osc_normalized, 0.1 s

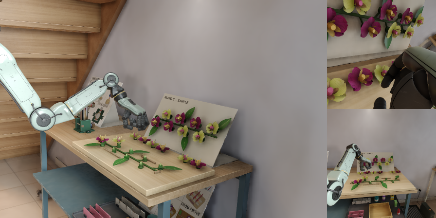R 681 92 90, -1 0 -100, 86 -50 -1, 11, tips 22 35 129, 23 78 131, 8 52 90, -13 48 80. Camera 424 -1309 481, 26 95 -19, 96 -26 5

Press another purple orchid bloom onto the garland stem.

[0.058, 0.029, -0.003, 0.000, 0.000, 0.000, 0.82, 0.000, 0.000, 0.000, 0.000, 0.000, 0.000, 0.000, 0.000, 0.000, 0.000, 0.000, 0.000]
